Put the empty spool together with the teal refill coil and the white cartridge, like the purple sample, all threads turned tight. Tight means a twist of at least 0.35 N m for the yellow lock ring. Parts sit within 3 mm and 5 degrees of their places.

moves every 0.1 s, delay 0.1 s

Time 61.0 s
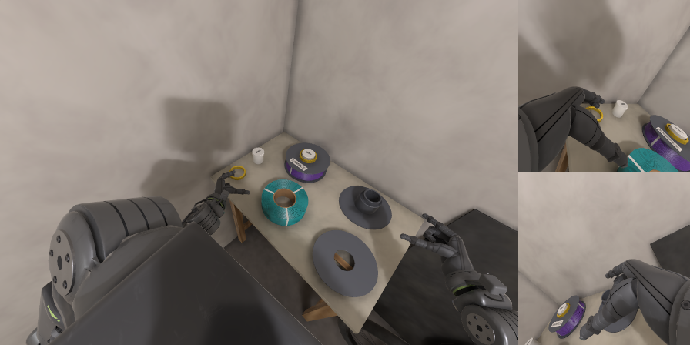C549 R598614296448524582584501554061t513489603i513589604m505537563r492534556l482533550e587612175 L482635348574543552557503418080t513511603i520411604m505411605r492466556l482467550e415614247

R493501503499498498500 L498501500500501500500 B500500500
R491505508498496497500 L502502500499503502500
R488512516497492496500 L509505502498507504500
R480517523496489494500 L511507502497510506500
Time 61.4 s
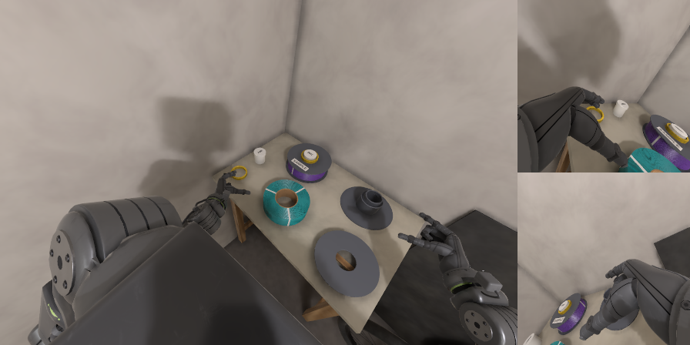C549 R597615298446526580583500556061t513489603i513589604m505537563r492534556l482533550e590612176 L484635348574544550555503416080t513511603i520411604m505411605r492466556l482467550e417614249

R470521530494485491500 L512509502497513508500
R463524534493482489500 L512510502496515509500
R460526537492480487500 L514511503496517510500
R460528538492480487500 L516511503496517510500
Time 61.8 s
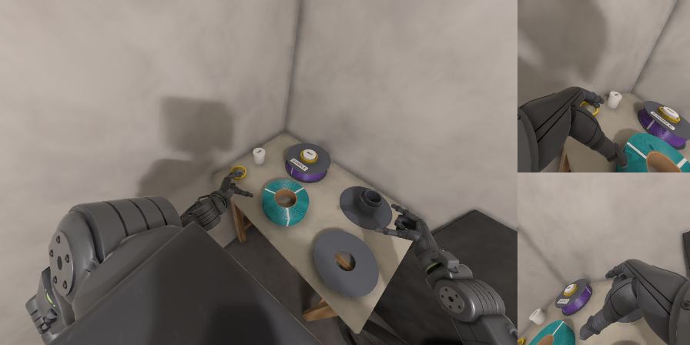C549 R587622308436537568572496569061t513489603i513589604m505537563r492534556l482533550e595610185 L488638348576553537542504409080t513511603i520411604m505411605r492466556l482467550e410611258

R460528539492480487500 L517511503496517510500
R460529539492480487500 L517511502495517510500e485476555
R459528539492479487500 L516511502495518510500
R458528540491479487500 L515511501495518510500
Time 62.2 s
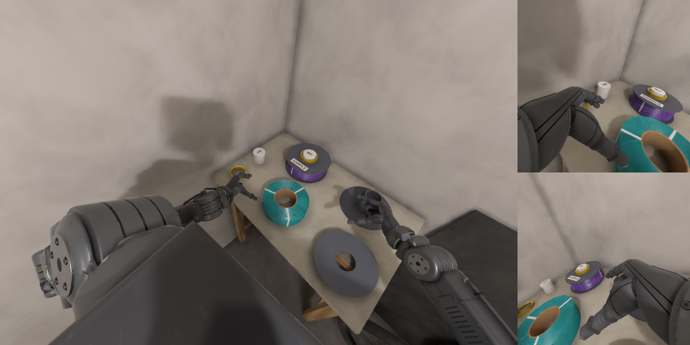C549 R574633320429551549554494584061t513489603i513589604m505537563r492534556l482533550e599607203 L494643349575563519523503403080t513511603i520411604m505411605r492466556l482467550e405605274

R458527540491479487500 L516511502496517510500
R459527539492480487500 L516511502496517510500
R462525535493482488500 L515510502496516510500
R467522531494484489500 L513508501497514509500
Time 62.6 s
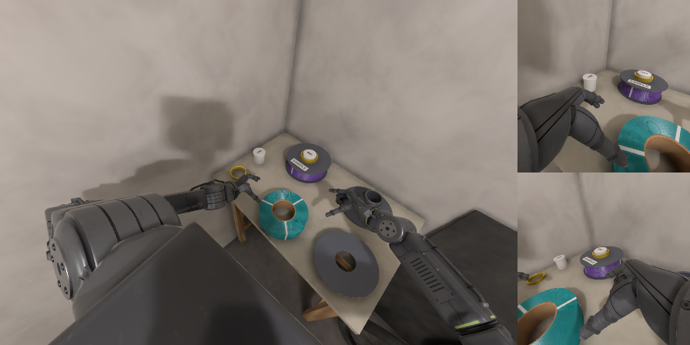C549 R560643333429565526531497595061t513489603i513589604m505537563r492534556l482533550e595604224 L500647348570572501503499400080t513511603i520411604m505411605r492466556l482467550e404597292

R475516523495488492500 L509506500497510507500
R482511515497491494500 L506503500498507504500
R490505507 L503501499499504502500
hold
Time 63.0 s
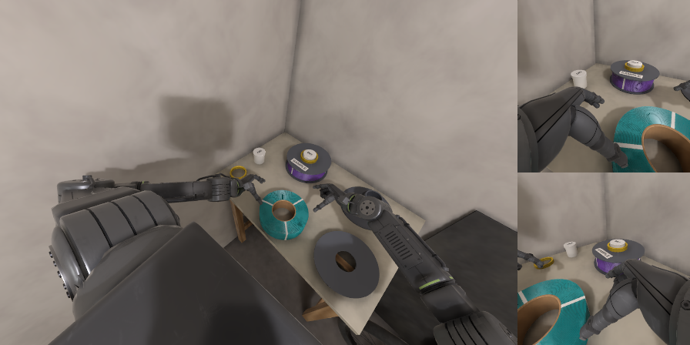C549 R552649340432573512517500598061t513489603i513589604m505537563r492534556l482533550e586602238 L503650349564576491491496400080t513511603i520411604m505411605r492466556l482467550e406591302

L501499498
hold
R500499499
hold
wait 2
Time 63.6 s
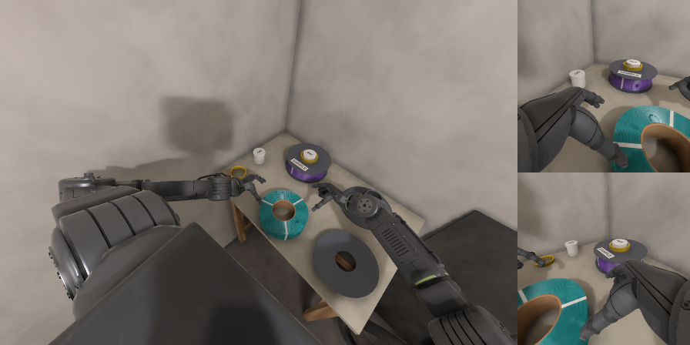C549 R551649341433573511517500599061t513489603i513589604m505537563r492534556l482533550e585602241 L503650349564577491490496401080t513511603i520411604m505411605r492466556l482467550e406591304

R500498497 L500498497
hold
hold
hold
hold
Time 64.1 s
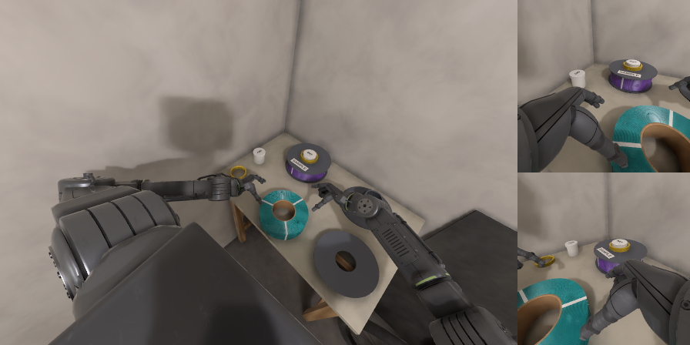C549 R551649341433573511517500599061t513489603i513589604m505537563r492534556l482533550e585602240 L503650348564577491490496401080t513511603i520411604m505411605r492466556l482467550e406591304

R498499494 L499499494
R496499488 L497499488
R493500476 L494499477500500501500
R490500468e518503476 L491500468e489498484
R489504467501499500500 L491504467
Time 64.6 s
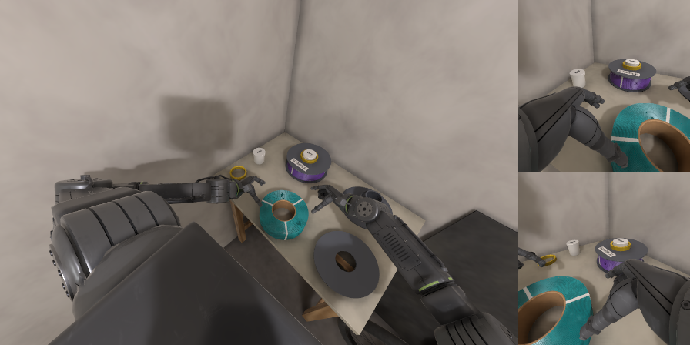C549 R551649339433573511517500599061t513489603i513589604m505537563r492534556l482533550e587602237 L502650346564577491490496401080t513511603i520411604m505411605r492466556l482467550e405591301

R490509472 L493510472
R493519482 L496518482
R495525491 L499525491
R495527497 L503527496
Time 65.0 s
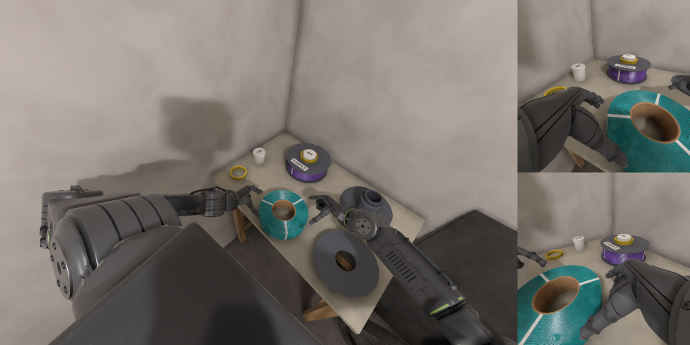C549 R547652329433573511516499599061t513489603i513589604m505537563r492534556l482533550e591605231 L499652337563577491490496401080t513511603i520411604m505411605r492466556l482467550e402592295

R493524499 L507524497
R491516500 L509516497
R490509500 L510508497
R490503500 L510503497
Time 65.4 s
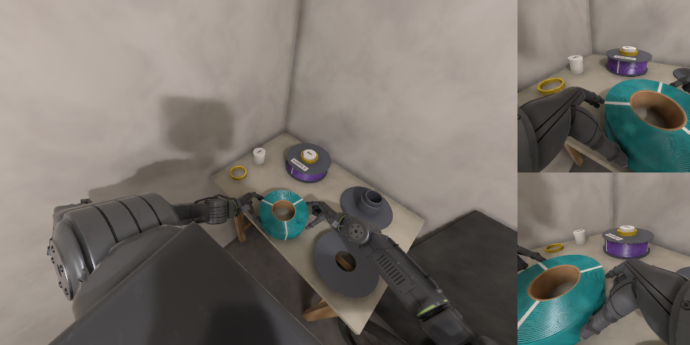C549 R545660328433573511516500599061t513489603i513589604m505537563r492534556l482533550e587608230 L501661335563577491490496401080t513511603i520411604m505411605r492466556l482467550e405599291

R491501500 L509501497
L507500497
Lt504498501
Rt503502501 L504500498i503503501
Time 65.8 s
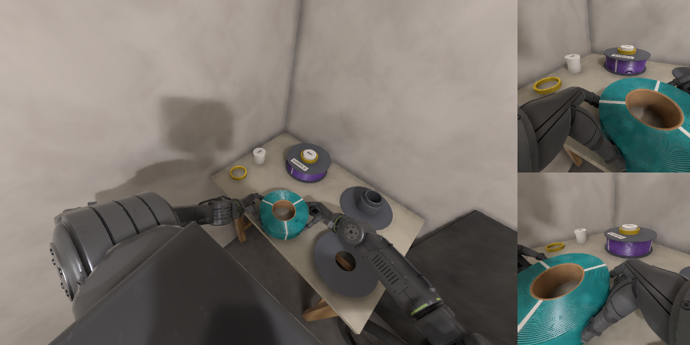C549 R543661329433573511516499599064t510488602i511591603m505537563r492534556l482533550e586609232 L503662335563577491491496401080t509512602i518409603m505411605r492466556l482467550e407601292

Rt504503501i503497502 Lt506497502
Ri504496502 Lt507497502i503504502
Rt505504501 Lt508496502i504505502
R496497499t506504502i505495502 L503497498t509496502
R496493499 L504493498t510496502i504506502
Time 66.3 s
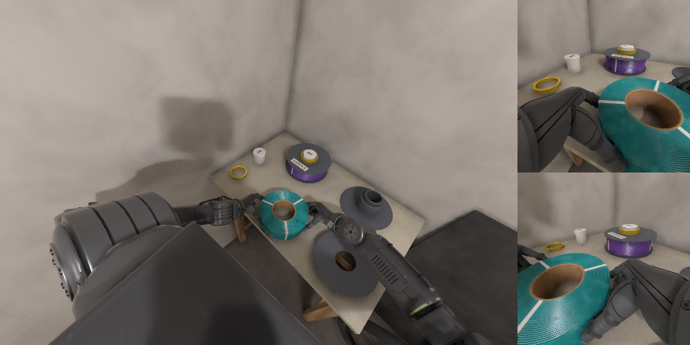C549 R543661329433573512516499599064t510487602i511591603m505537563r492534556l482533550e586609232 L504662335563577491491496401080t509512602i518408603m505411605r492466556l482467550e407601292

R496485499500500500500t506505502 L505485500501501500500t510495502i505506502
R498475500500501500500t507506502i505495502 L507475501501502500500t511495502i505506502e498486517
R504465501500503501500t508506502i506495502 L513465506501505499500t512494502i505506502
R513459503501506501500t509506503i507495503e517486497 L523459512500508499500t512493503i506507502
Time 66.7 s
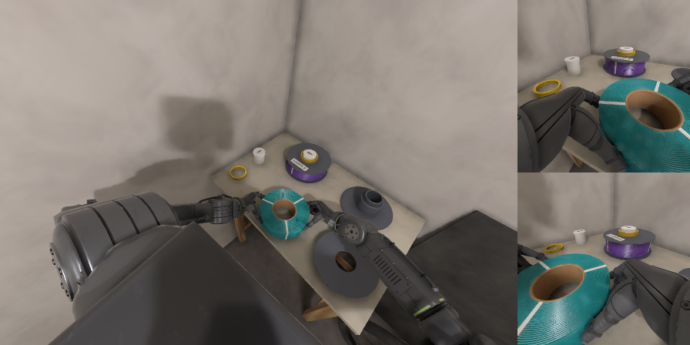C549 R543658329434574512517500598063t509487602i510589603m505537563r492534556l482533550e587607230 L504658335562578491490496401080t509513602i518409604m505411605r492466556l482467550e406599293

R522458506501510501500t510507503 L535458521500512499500t512493503
R531461509501514501500t510508503 L545462529500515499500t513492503
R536468512501517501500t511508503i508494503 L552468535500518499500i506509502
R538474514501518501500t512508503 L556474538500520499500t514492503i506510503
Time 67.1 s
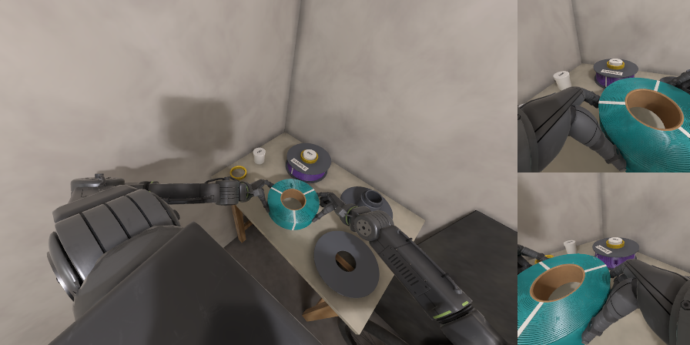C549 R551646331435574519528500596064t509488602i511591603m505537563r492534556l482533550e593603228 L513647342561578484479496402080t510512602i518409603m505411605r492466556l482467550e411593307

R539480514501519500500i508492503 L558479539500520499500t515492503i506513504
R538484515501520500500t513508503 L560482539500521499500t515491503i506514504
R537488515501519500500i508492503 L561485537500520499500i505516504
R535491515501519501500t512509503i507492503 L561487535501520499500
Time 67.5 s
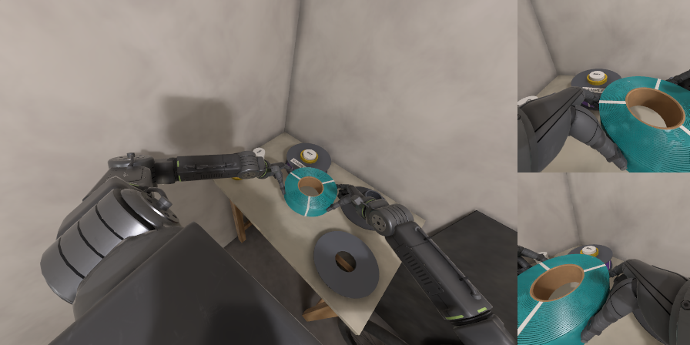C549 R566639336441574532548500588064t511488602i512591603m505537563r492534556l482533550e594603226 L530641354555578470458495409080t511512602i520410604m505411605r492466556l482467550e425591322

R531494514502517501500t512510503i507491503 L556490530501518499500t514490503
R525495512502514500500 L549492523500515498500
R518496510501511500500t512510503i507491504 L538494516500512498500t514489503
R510495507501508500500t512511503 L528495508500508499500
